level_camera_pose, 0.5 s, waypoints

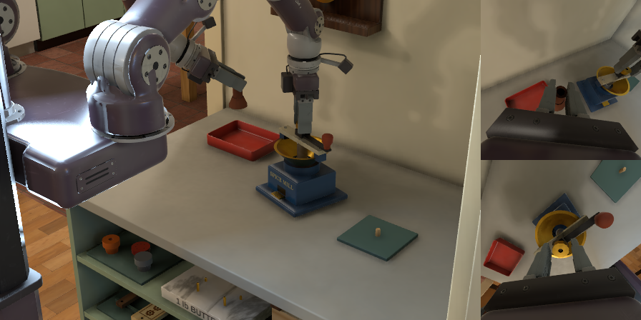R 123 717 1570, 0 100 0, 10 0 -99, 40. L -15 690 1747, 83 54 11, 13 0 -99, 22. Base. Camera 896, -1 46 89, 100 2 0
R531679643500600500510500401040 L496673687583554511513500401022 B500500500

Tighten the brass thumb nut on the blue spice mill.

R531679643500600501514500401000 L496672687583554511513500401001
